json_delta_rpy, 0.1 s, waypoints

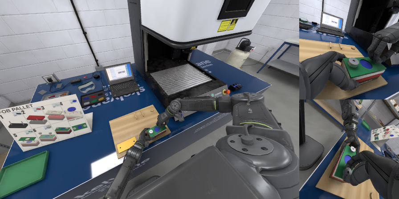R 393 -273 84, -2 -10 -99, 16 98 -11, 17, tips 12 24 104, 20 52 104, 4 55 104, -8 34 53, -18 33 48. L 389 -182 40, 0 -84 -55, -100 0 0, 52, tips 13 -8 104, 20 -73 105, 5 -72 105, -9 -36 48, -19 -35 43. Base. Head -26 47. Camera 125 -40 723, 61 -30 -73, -44 -90 0

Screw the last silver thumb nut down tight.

{"right": {"position": {"x": 2.9, "y": 4.9, "z": 4.2}, "rotation": {"roll": 0.7, "pitch": -0.2, "yaw": -20.4}, "grip": 0.03, "thumb": {"thumb_x": 3.8, "thumb_y": 26.5, "thumb_z": -10.9}, "index": {"index_x": -2.0, "index_y": -10.4, "index_z": -3.6}, "middle": {"middle_x": -0.2, "middle_y": -11.9, "middle_z": -4.8}, "ring": {"ring_x": 0.0, "ring_y": 0.0, "ring_z": -1.3}, "little": {"little_x": 0.9, "little_y": 0.3, "little_z": -1.6}}, "left": {"position": {"x": -0.4, "y": 0.6, "z": 1.5}, "rotation": {"roll": 0.0, "pitch": 0.2, "yaw": -0.3}, "grip": 0.46, "thumb": {"thumb_x": 3.9, "thumb_y": -44.5, "thumb_z": -16.2}, "index": {"index_x": -2.0, "index_y": 25.8, "index_z": -4.0}, "middle": {"middle_x": -0.1, "middle_y": 24.9, "middle_z": -6.9}, "ring": {"ring_x": -0.2, "ring_y": 0.0, "ring_z": 0.1}, "little": {"little_x": 0.2, "little_y": -0.4, "little_z": -0.1}}, "base": {"forward": -0.3, "left": 0.0, "turn_left": 0.0}, "head": {"pan": -0.2, "tilt": -0.5}}
